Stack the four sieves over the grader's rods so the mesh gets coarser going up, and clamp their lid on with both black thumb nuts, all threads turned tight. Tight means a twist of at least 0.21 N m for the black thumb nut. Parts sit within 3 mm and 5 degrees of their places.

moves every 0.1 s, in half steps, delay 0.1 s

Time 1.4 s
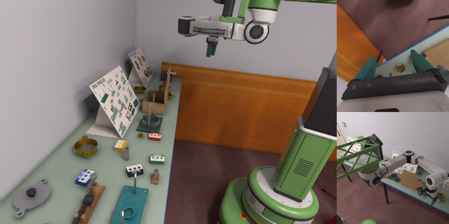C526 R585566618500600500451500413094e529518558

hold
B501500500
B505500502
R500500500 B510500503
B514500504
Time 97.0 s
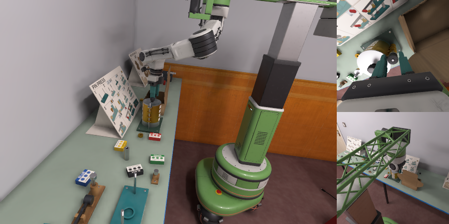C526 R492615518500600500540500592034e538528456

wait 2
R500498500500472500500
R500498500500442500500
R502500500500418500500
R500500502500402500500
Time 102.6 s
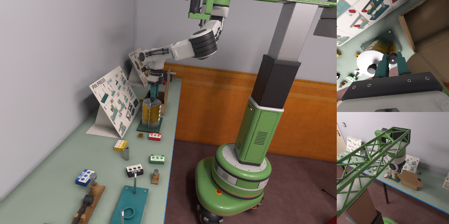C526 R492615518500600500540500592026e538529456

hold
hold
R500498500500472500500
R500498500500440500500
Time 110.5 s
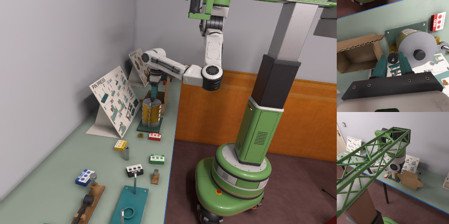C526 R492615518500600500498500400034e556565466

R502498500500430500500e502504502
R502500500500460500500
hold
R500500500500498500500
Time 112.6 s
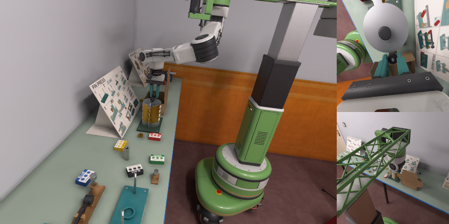C526 R492615518500600500403500525025e541533456

R500500500502610500500e498490498
R502500500500606500516e504506500
R502500502500594500500
R502498502502574500500e500496500
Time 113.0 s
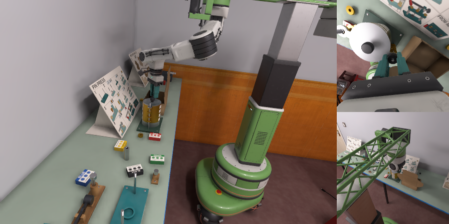C526 R492615518500600500450500587025e539530456

R502498500502542500500
R502498500500516500500
R500500500
hold
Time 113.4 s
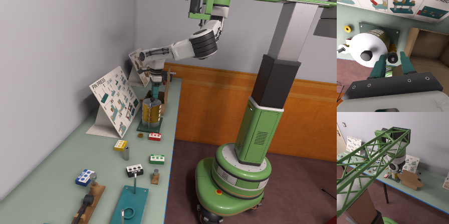C526 R492615518500600500475500597041e539529456

hold
hold
R500482500
R498464504500498500500e510504498
R488448518500496500500e500516502
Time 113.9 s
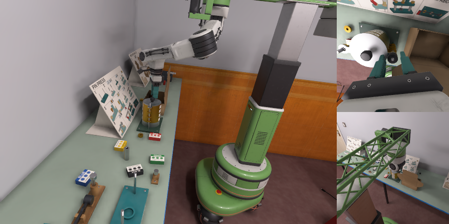C526 R492614518500600500475500597041e539528455

R478444538500492500500
R464458562500486500500
R454480580500482500500
R448494590500482500500
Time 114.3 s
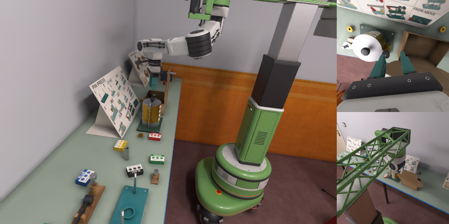C526 R487603526500600500469500595041e532530458

R446498592500480500500
R446500592500480500500
R446500592500480500500
R446500592500480502500
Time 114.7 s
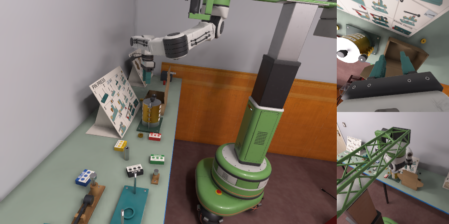C526 R476603545501600500455500590041e510536471

R444500592500480504500
R438500586494480508500
R430498578488480512500e424490592
R420498566480480522500e424472602
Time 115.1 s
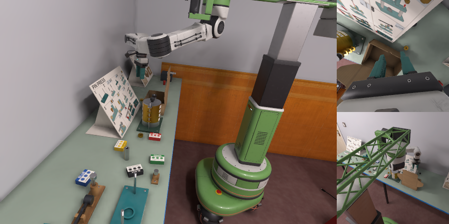C526 R463603565498600498442501582041e492539488

R410500554472482532500
R412512540468484538500
R422530526470486536500
R444558514478490528500
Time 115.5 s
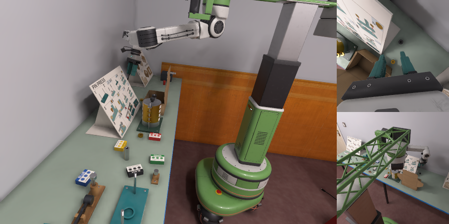C526 R446604577480596478431502572041e477534511

R466584508486494518500
R484600502492498510500
R496604500e510552526
R500602498e514550518
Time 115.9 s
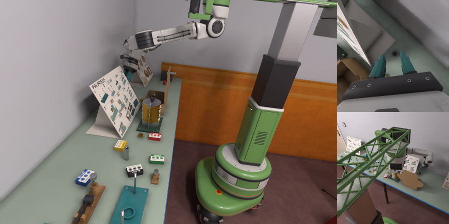C526 R437620580469589466427501568041e475541524

R502594498e516548516
R502570498e512536514
R502542498
R500518498
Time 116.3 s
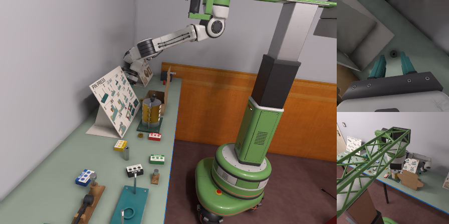C526 R437640580468588465427500568041e478551529

hold
hold
hold
hold
R498484498
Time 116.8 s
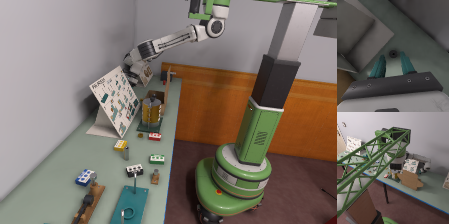C526 R437642580468588466427500568041e478552530

R496464494
R490436488
R488416486
R486406486
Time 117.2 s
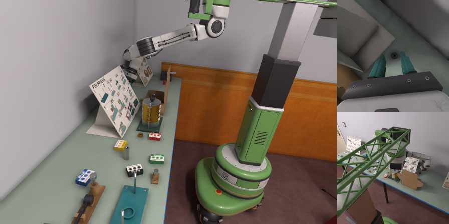C526 R435632578468588466427500569041e477548526

R488414486e490446474
R490436488
R494460492
R498482498
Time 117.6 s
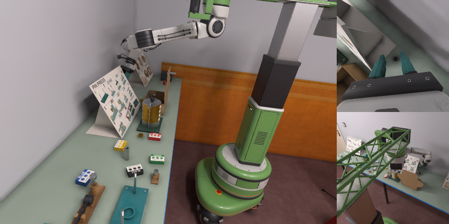C526 R433616575468588466427500569041e475538521

R498492500
hold
hold
hold
R504514504
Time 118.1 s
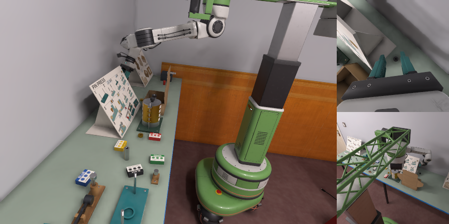C526 R433614575468588466427500569041e475536520

R508534508
R514560516
R518580522
R522592524
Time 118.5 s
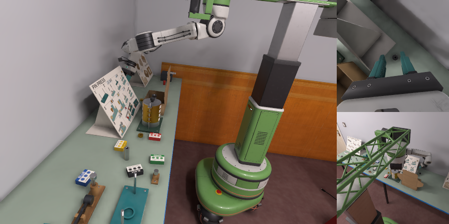C526 R435624578468588466427500568041e476541523

R520590522e512548532
R512576510e510536526
R500560500
R492546492
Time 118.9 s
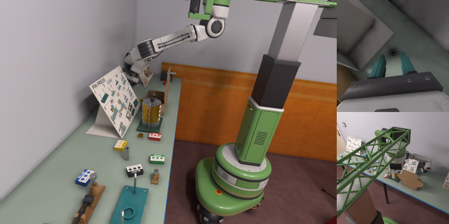C526 R438642581468588465427500568041e478551530

R488538488
R490530488
R492524490
hold
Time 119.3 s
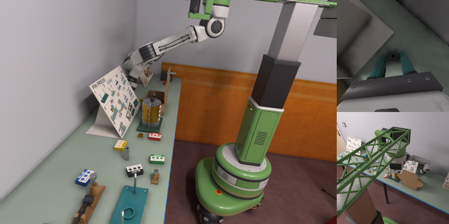C526 R436650579468588465427500568041e480556532

R498502498
hold
R500500500500500500460
hold
hold
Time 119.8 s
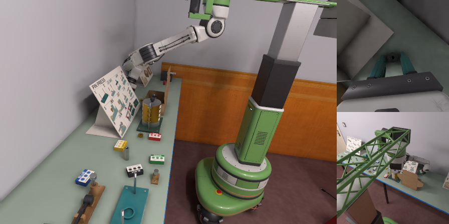C526 R435651578468588466427500569041e480557532

hold
hold
hold
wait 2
R500480500
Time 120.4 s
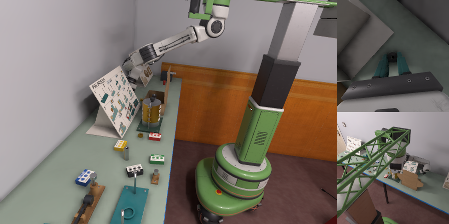C526 R435651578468588466427500569026e480557532

R500456500
R500426500
R500404500e482446470
R500390498e480436470
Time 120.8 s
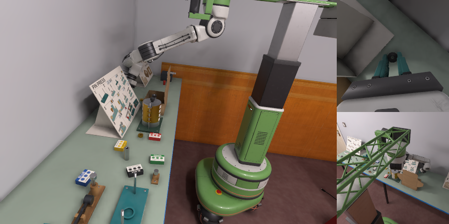C526 R435642578468588466427500569026e479552529

R500388498e484436472
R504388498502496500500e488440472
R508388498506492500500e492444470
R520394492512480500500e500456460
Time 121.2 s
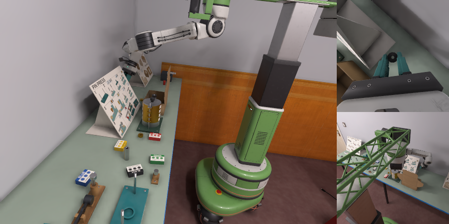C526 R435618578468589467427499568026e475539522

R534404486520466500500e510472448
R550432480528452500500e522500438
R562462476534440498500e532522434
R568486474536432496500
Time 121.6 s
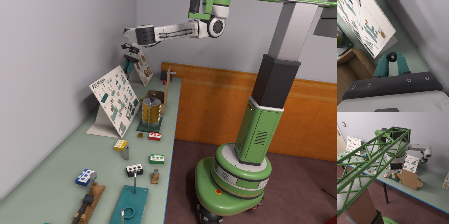C526 R442598575474593473413490549026e477533511

R568496472534426494500e548548434
R568502468532420492500e552536430
R568502460532416492500e564536424
R564502452530414492500e578550426
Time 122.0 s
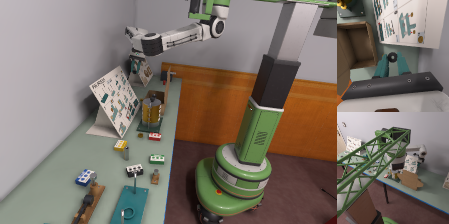C526 R457597569488599488401487493026e487541497

R556500446526412492500e586552430
R546500438522410492500e586526428
R540500430520408492500e594520430
R532500424518408494500e606532440
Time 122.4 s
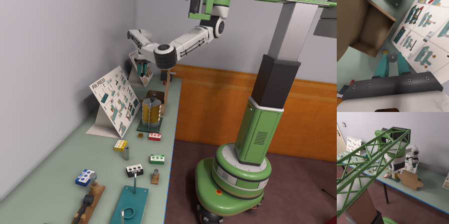C526 R469597557496600504426500433026e505550480

R526500422518410494500e614542452
R522500418518410494500
R522500416518410492500
R522498418518412490500
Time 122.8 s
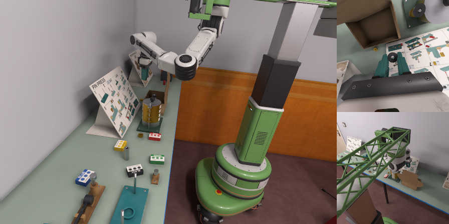C526 R475597540494599515486514402026e529558469

R520498418520412486500
R520498416520412484500e596530502
R522500416520412482500e588526508
R522500418522414480500e582504498
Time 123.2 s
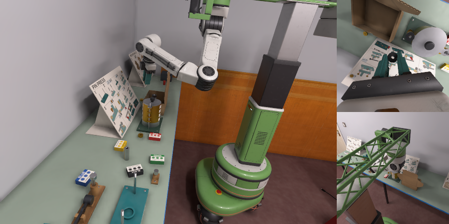C526 R479597522490596525551526418026e553567468

R522500418524414480500e574494496
R522498416524414476500e566502504
R520498418526416474500e552512514
R520498422526420474500e542512514
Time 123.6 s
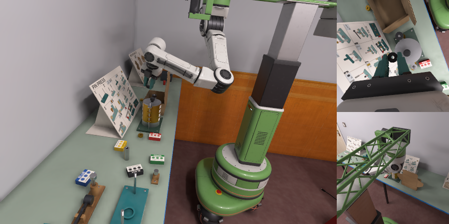C526 R484596504486593534593524471026e569568469

R520498426524426474500e532508510
R516506440518442478500e522506508
R510516458514458484500
R506532476508476490500
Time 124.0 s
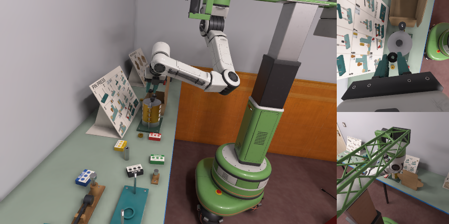C526 R488597488483589542596506527026e576570471

R504544490504490496500
R502544498500496498500
R500536500
R500520498
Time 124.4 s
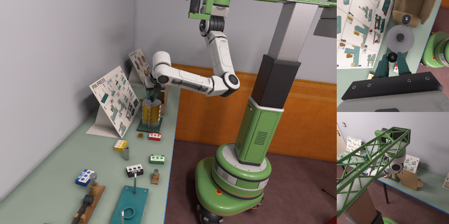C526 R489605485482588544592500538026e578574475

hold
hold
hold
hold
R500504502500484500500
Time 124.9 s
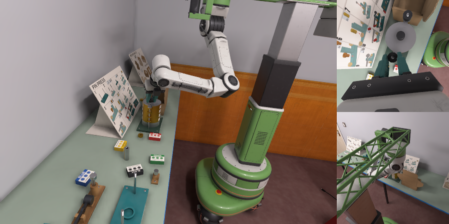C526 R489608485482588543592500538026e578575475

R500508502500468500500e524520524
R500510502500462502500e528522530
R502510500500462500500
R500510500500460500500
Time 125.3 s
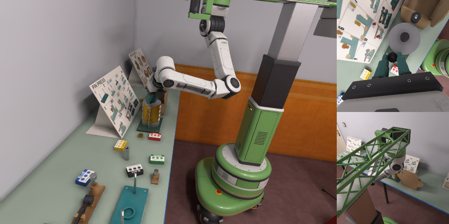C526 R489609485473588538582500558026e582578480

R500512500500460500500
R500512500500462500500
R500510500500462500500
R500508502500462500500
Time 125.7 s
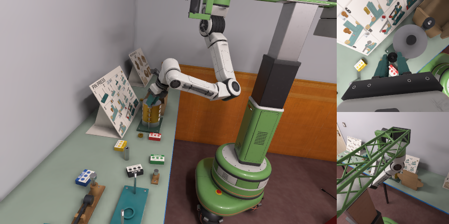C526 R489612485463588529561500579026e587584488

R500508502500464500500e514520534
R500504500500478500500
hold
hold
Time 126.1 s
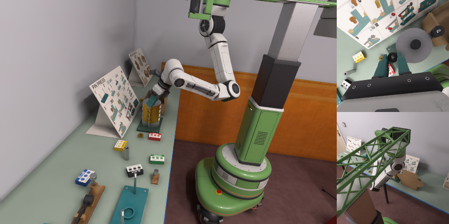C526 R489613485457588520544501590026e589588495

R502502502500498500510
R500502502500498500508
hold
hold
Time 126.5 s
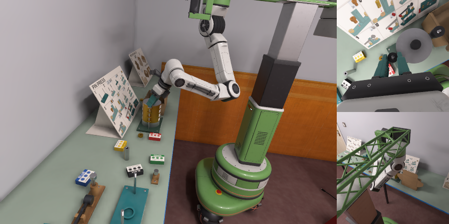C526 R489613485457588520544501590028e589588495

hold
R502500498
R502500498500500498500
R500500500498500492500
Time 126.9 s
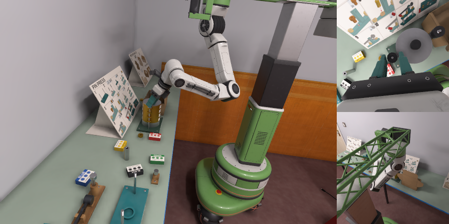C526 R489613485457588520543501590034e589588495

R500502500492502486500
R500504500488504478500
R500502502486504474500
R498502500486504472500
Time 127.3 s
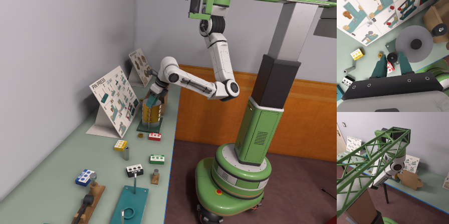C526 R489614485469594515545501589034e586586490

R500502500486504472500
R500502500486504472500
R500500500486502472466e450468458
R500500500488502476500
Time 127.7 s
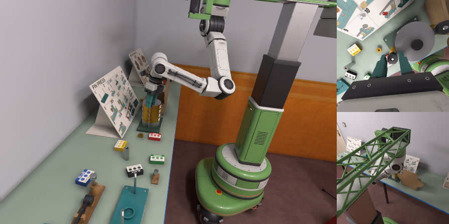C526 R489614485490599505548500588034e576580480

R500500500492502484500
R500500500496502492500
hold
hold
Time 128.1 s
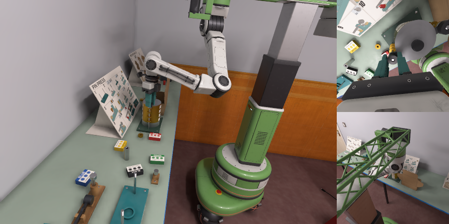C526 R489615485500600500549500587026e569576475

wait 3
R500500500500528500500e502472476
R500500500500558500500e504448456
R500502500500582500500
R500502500500598500500e500450464
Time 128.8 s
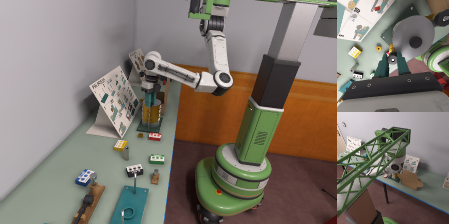C526 R489615485500600500566500575026e569570470

R500502500500604500500
R500504500500606500500
R500504500500606500500e494452474
R500504500500606500500
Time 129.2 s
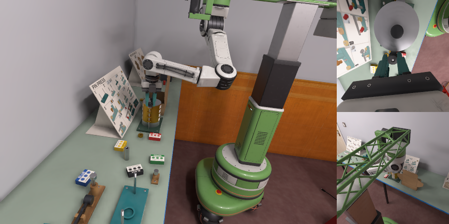C526 R489615485500600500599500510025e569560464

R500504500500606500500
R500504498500606500500
R500504500500606500500
R500504500500606500500
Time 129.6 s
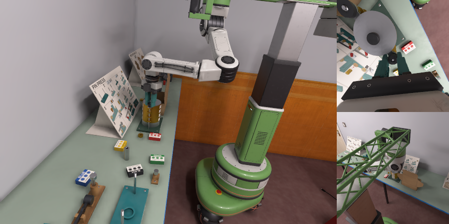C526 R489615485500600500578500437025e567551459

R500504500500606500500
R500504500500606500500
R500504500500606500500
R500502500500606500500
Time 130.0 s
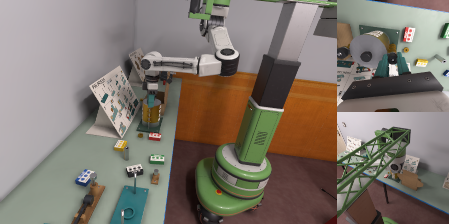C526 R489615485500600500511500401025e565543456

R500502500500606500500
R500502500500606500500e486464490
R500502500500606500500
R500502500500606500500
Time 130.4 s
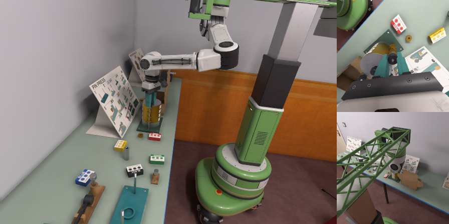C526 R489615485500600500437500422025e563536454

R500502500500606500500
R500502500500604500500e486468494
R500502500500604500500
R500502500500606500500
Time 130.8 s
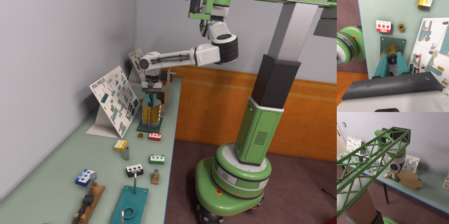C526 R489615485500600500401500489025e560529453

R500502500500606500500
R500502500500604500500e486476498
R502502500500604500500
R502502500500602500510
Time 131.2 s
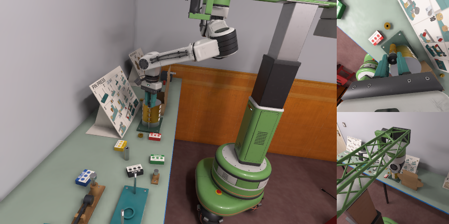C526 R489615485500600500422500563025e557524452

R502502500500590500509
R502502500500572500500
R500500500500542500500e492488500
hold
